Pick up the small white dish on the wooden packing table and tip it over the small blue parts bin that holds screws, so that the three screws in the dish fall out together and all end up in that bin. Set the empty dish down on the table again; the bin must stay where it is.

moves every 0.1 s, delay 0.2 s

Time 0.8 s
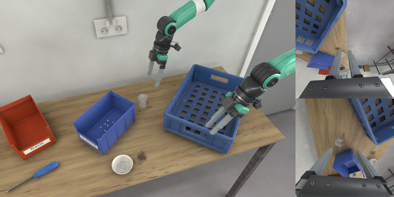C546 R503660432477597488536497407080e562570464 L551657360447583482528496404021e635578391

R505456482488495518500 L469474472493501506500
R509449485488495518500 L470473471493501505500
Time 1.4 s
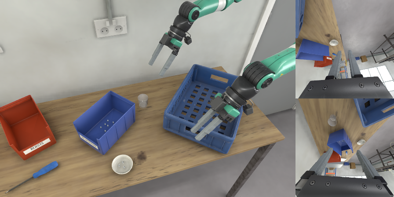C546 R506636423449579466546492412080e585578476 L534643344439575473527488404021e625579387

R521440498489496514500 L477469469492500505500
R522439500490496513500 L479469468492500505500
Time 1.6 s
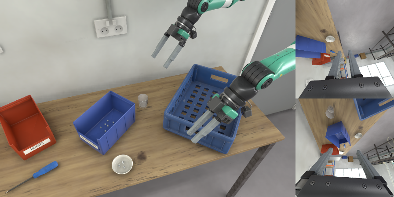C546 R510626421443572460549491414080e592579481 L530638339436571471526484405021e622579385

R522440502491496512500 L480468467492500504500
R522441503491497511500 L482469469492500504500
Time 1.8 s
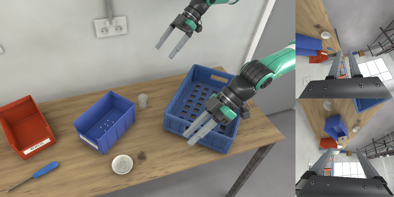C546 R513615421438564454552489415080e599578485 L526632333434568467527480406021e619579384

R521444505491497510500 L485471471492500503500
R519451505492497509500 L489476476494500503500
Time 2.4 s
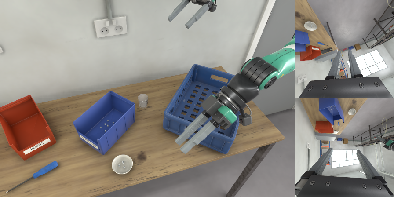C546 R524587424432546443559487420080e611575496 L518618319430560460528471409021e611578378

hold
hold
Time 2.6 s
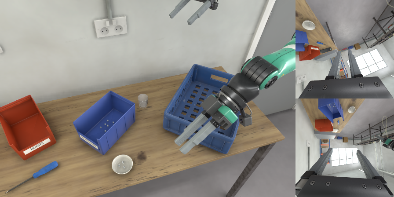C546 R525585424431544442559487420080e612575497 L518617318430559459528470409021e611578378

B500500499
B500502491
B500505478
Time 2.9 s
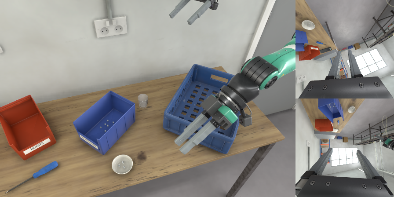C546 R525585424431544442559487420080e612575497 L518617318430559459528470409021e611578378

B500508462
B500511448
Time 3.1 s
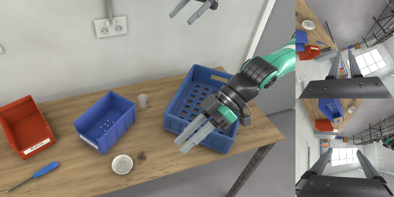C546 R525585424431544443558487420080e613575497 L517617319430559460527470409021e611578378

B501513436
B501515428
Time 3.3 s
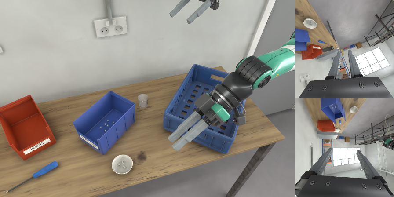C546 R525585427428544446554487417080e616575495 L512617322428559463523470407021e608578376

B501516424
B501517423
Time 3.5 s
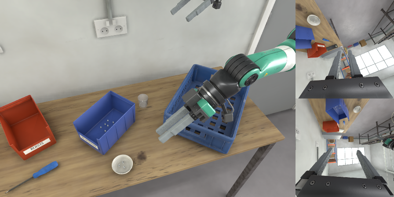C546 R525585430425544451549487414080e622574492 L506617326426559468517470406021e604578374

B501516425
B501515430
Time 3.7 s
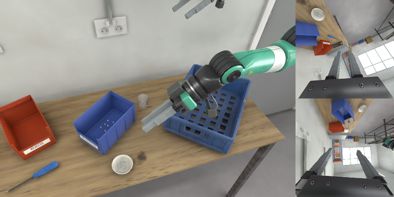C546 R527585437419544461537487408080e629574487 L493617337422559478505470405021e598578371

B500512439
B500510451
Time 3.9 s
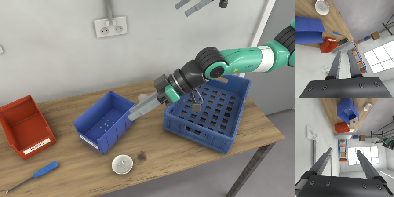C546 R528585443415544470527487405080e636574481 L484617346420559486494470405021e592578369

B500507466
B500504481
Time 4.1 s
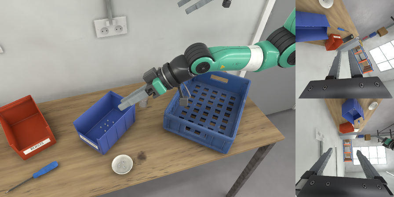C546 R530585447413544478518487402080e641574475 L477617355419559494486470406021e587578368

hold
hold
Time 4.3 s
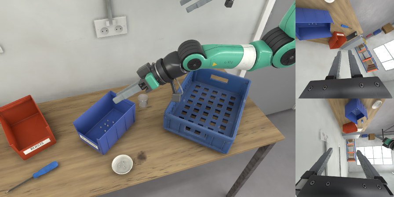C546 R532585450412544483513487402080e644574472 L474617361419559498480470407021e584578368

hold
hold
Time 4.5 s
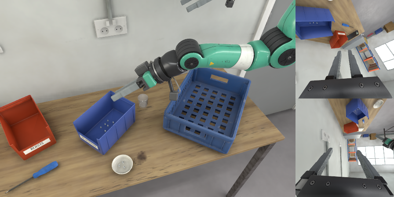C546 R532585451411544484511487401080e644575471 L473617363419559499479470407021e584578368

hold
R500501500 L500501500
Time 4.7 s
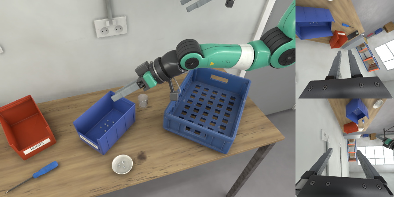C546 R532585451412544484511487401080e644575471 L473617362419559499479470407021e584578368

R500504500e500504500 L500504500e500504500
R500508500e500509500 L500508500e500509500
R500514500e500514500 L500513500e500514500
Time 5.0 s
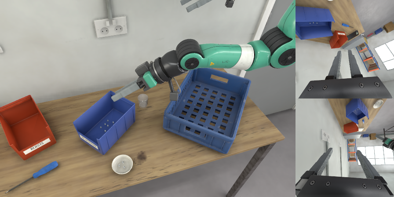C546 R532585451412544484511487401080e644575471 L473617362419559499479470407021e584578368

R500518500e500519500 L500518500e500519500
R500523500e500523500 L500523500e500523500
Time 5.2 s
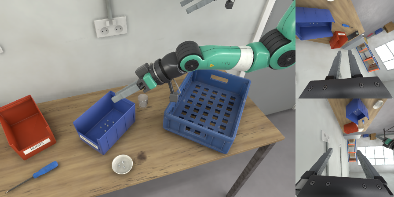C546 R532587451412544484511487401080e644576471 L473619362419559499479470407021e584579368

R500527500e501525500 L500528500e500526500
R500531500e502525500 L500531500e500526500
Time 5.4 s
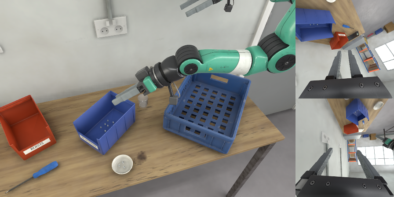C546 R532590451412544484511487401080e644579471 L473621362419559499479470407021e584582368

R500531500e502525500 L500530500e500525500
R500528500e501525500 L500527500e500525500
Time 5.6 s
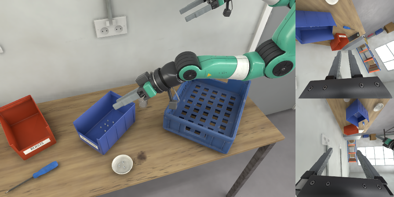C546 R532596451411544484511487401080e644583471 L473627362419559499479470407021e584586368

R500524500e500525500 L500525500e500525500
R500524500e500525500 L500525500e500525500
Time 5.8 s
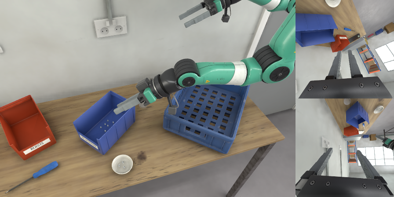C546 R532602451412544484511487401080e645588471 L473633362419559499479470407021e584591368

R500525500e500525500 L500526500e500525500
R500525500e500525500 L500524500e500525500
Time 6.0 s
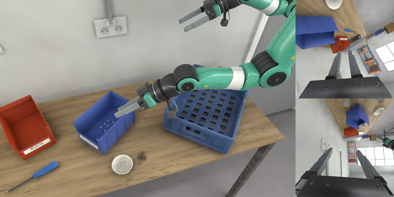C546 R532606451412544484511487401080e645592471 L473637362419559499479470407021e584595368

R500525500e500525500 L500525500e500525500
R500524500e500525500 L500524500e500525500
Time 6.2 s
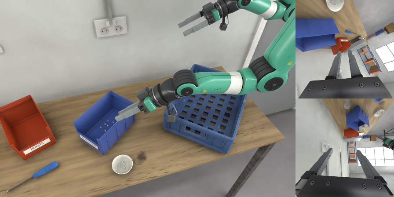C546 R532611451412544484511487401080e645597471 L473642362419559499479470407021e584600368

R500524500e500525500 L500524500e500525500
R500525500e500525500 L500525500e500525500
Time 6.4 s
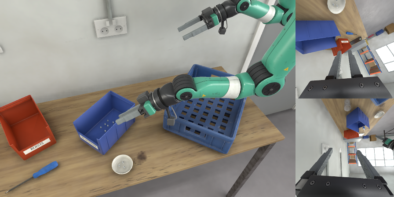C546 R532615451412544484511487401080e645601471 L473647362419559499479470407021e584604368

R500525500e500525500 L500525500e500525500
R500524500e500525500 L500524500e500525500
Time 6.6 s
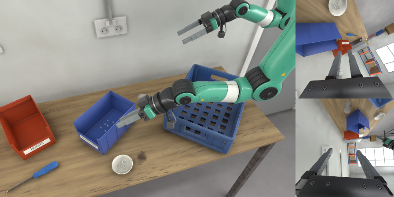C546 R532619451412544484511487401080e645605471 L473651362419559499479470407021e584609368

R500525500e500525500 L500525500e500525500
R500524500e500525500 L500524500e500525500
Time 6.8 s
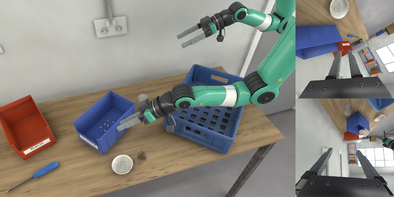C546 R532624451412544484511487401080e645610471 L473655362419559499479470407021e584613368

R500525500e500525500 L500526500e500525500
R500524500e500525500 L500524500e500525500
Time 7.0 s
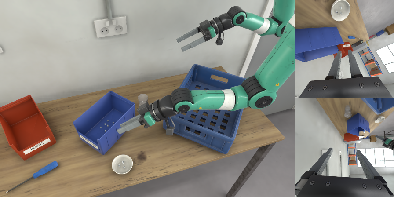C546 R532628451412544484511487401080e645614471 L473660362419559499479470407021e584618368

R500525500e500525500 L500525500e500525500
R500525500e500525500 L500524500e500525500
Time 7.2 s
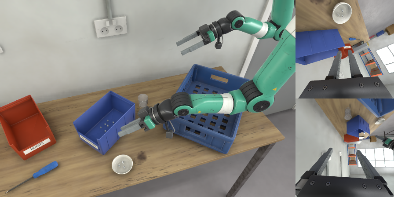C546 R532633451412544484511487401080e645619471 L473664362419559499479470407021e584622368

R500524500e500525500 L500524500e500525500
R500525500e500525500 L500525500e500525500
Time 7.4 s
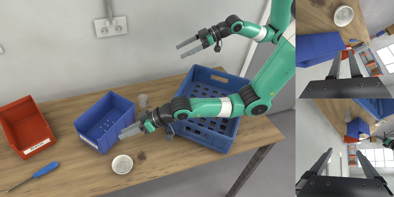C546 R532637451412544484511487401080e645623471 L473669362419559499479470407021e584627368

R500525500e500525500 L500525500e500525500
R500525500e500525500 L500525500e500525500
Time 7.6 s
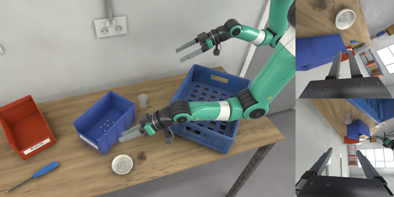C546 R532642451412544484511487401080e645628471 L473673362419559499479470407021e584631368

R500524500e500525500 L500524500e500525500
R500525500e500525500 L500525500e500525500
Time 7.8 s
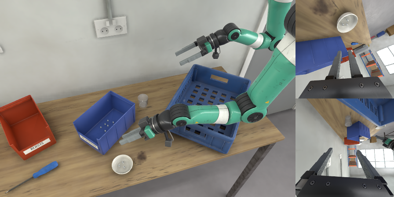C546 R532645451412544484511487401080e645632471 L473677362419559499479470407021e584636368

R500524500e500525500 L500524500e500525500
R500522500e499525500 L500522500e500525500
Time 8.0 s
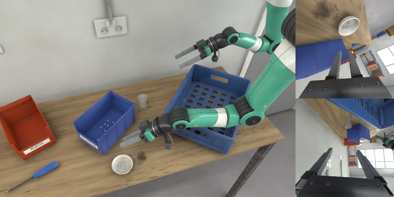C546 R532651451412544484511487401080e645637471 L473682362419559499479470407021e584640368

R500517500e498524500 L500517500e500523500
R500512500e498517500 L500512500e500517500
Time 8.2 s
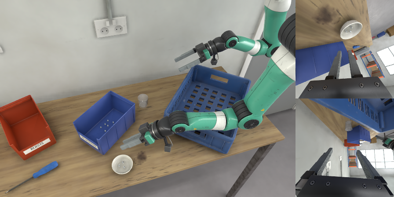C546 R532655451412544484511487401080e645641471 L473686362419559499479470407021e584645368

Re499509500
hold
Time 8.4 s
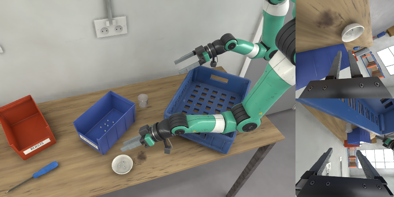C546 R532657451411544484511487401080e644646471 L473689362419559499479470407021e584649368

L500501500
hold
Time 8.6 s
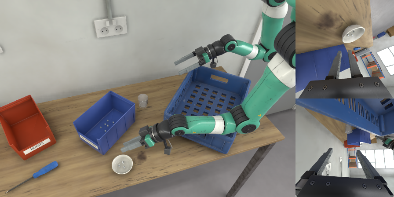C546 R532659451412544484511487401080e644648471 L473690362419559499479470407021e584651368

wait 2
L500509499
L501517497
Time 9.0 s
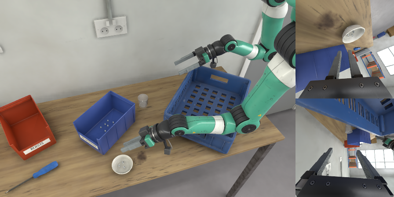C546 R532659451412544484511487401080e644648471 L473690362419559499479470407021e584651368

L500524495
L500525494
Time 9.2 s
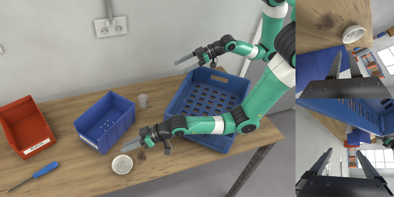C546 R532659451412544484511487401080e644648471 L473692362419559499479470407021e584651368

L499523494
L499519494
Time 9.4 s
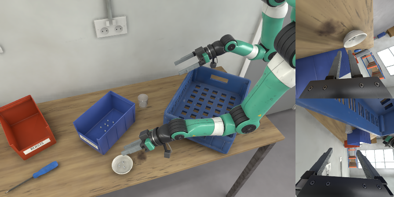C546 R532659451412544484511487401080e644648471 L473695362419559499479470407021e584651368

L499512496
hold
